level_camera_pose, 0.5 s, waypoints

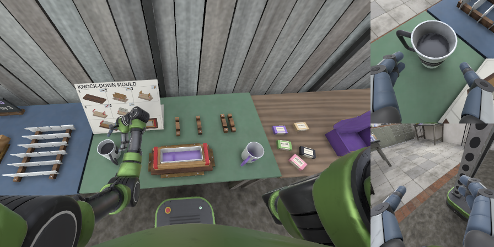R 586 756 -73, -56 34 -75, -80 0 60, 107, tips 0 -63 145, 12 61 147, -12 61 147. L -386 784 353, -50 70 -52, -72 0 69, 112, tips 0 66 146, 12 -64 147, -12 -63 147. Base. Camera 1704, 0 86 51, 100 0 0
R647689232444534425420500560107t500500500i500500500m500500500 L403696338450570448428500569112t500500500i500500500m500500500 B500500500

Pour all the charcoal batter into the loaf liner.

R647689232444534425420500560108t500499500i500501500m500501500 L396707330450570448428500569096t500492500i500509500m500509500
